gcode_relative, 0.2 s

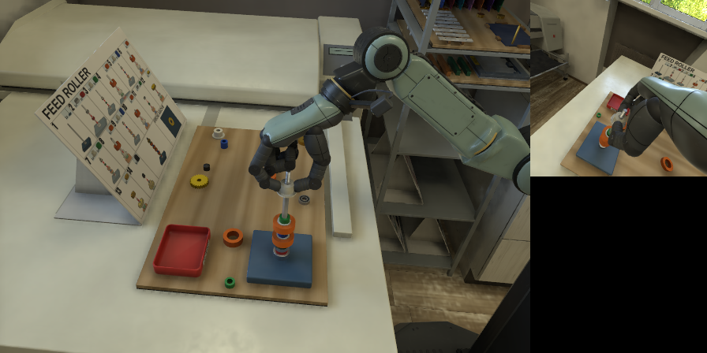R 578 4 195, 5 27 -96, 100 -9 3, 8, tips 22 36 129, 24 74 130, 8 54 76, -13 51 67. Base. Camera 660 532 663, -7 -77 -64, -100 6 3

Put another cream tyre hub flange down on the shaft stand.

G91 G1 X0.4 Y-0.1 Z-32.6 A0.0 B0.0 C0.0 S0.0
